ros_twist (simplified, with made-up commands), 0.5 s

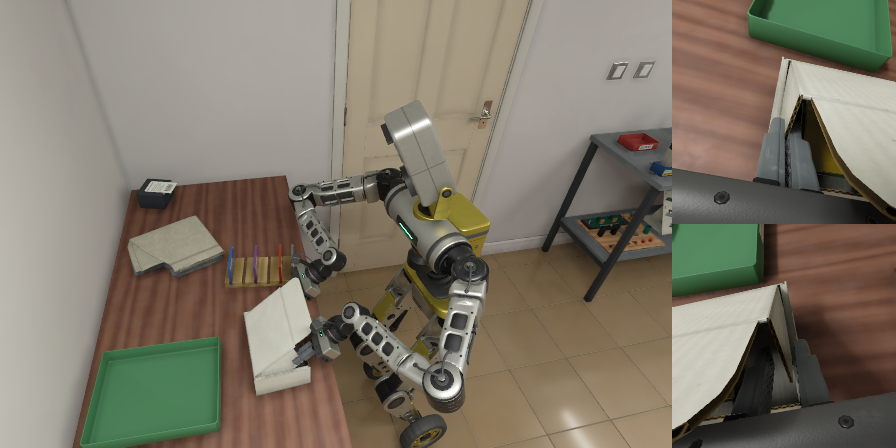R 473 -71 122, 76 -8 -64, -9 -100 2, 20. L 496 143 121, 76 -8 -65, -12 -99 -2, 2. Base. Camera 682 787 1159, -31 -70 -64, -93 38 3

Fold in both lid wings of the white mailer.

right_twist: {linear: {x: -0.051, y: -0.053, z: 0.105}, angular: {x: 0.00, y: 0.08, z: -0.01}}
right_gripper: {position: 0.025}
left_twist: {linear: {x: 0.000, y: 0.000, z: 0.000}, angular: {x: 0.00, y: 0.00, z: 0.00}}
left_gripper: {position: 0.000}
cmd_vel: {linear: {x: 0.000, y: 0.000}, angular: {z: 0.000}}
